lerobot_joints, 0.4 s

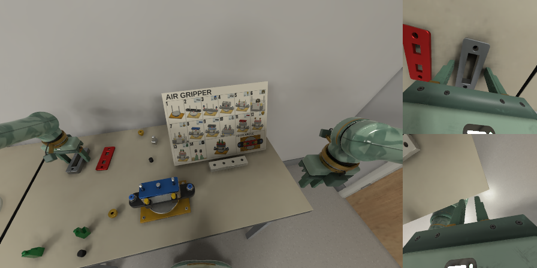R joints 89 75 -102 130 104 -92 83, 339 -321 142, 0 0 -100, 1 -100 0, 23. L joints 79 51 -112 46 127 -69 17, 504 530 16, 0 0 -100, -10 99 0, 69. Torso joints 378. Base. Head 0 48. Camera 131 0 593, 67 0 -74, 0 -100 0
{"right_j1.pos": 88.7, "right_j2.pos": 75.4, "right_j3.pos": -101.6, "right_j4.pos": 129.7, "right_j5.pos": 104.4, "right_j6.pos": -92.3, "right_j7.pos": 83.0, "right_grip.pos": 20, "left_j1.pos": 79.0, "left_j2.pos": 50.9, "left_j3.pos": -111.6, "left_j4.pos": 45.8, "left_j5.pos": 126.8, "left_j6.pos": -68.8, "left_j7.pos": 16.5, "left_grip.pos": 63, "t1.pos": 377.6, "forward.pos": 0.0, "left.pos": 0.0, "turn_left.pos": 0.0, "pan.pos": 0.0, "tilt.pos": 48.0}

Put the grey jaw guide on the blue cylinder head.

{"right_j1.pos": 88.7, "right_j2.pos": 75.4, "right_j3.pos": -101.6, "right_j4.pos": 129.7, "right_j5.pos": 104.4, "right_j6.pos": -92.4, "right_j7.pos": 83.0, "right_grip.pos": 20, "left_j1.pos": 79.0, "left_j2.pos": 51.0, "left_j3.pos": -111.5, "left_j4.pos": 45.8, "left_j5.pos": 126.8, "left_j6.pos": -68.9, "left_j7.pos": 16.5, "left_grip.pos": 34, "t1.pos": 377.5, "forward.pos": 0.0, "left.pos": -0.2, "turn_left.pos": 0.0, "pan.pos": 0.0, "tilt.pos": 48.0}
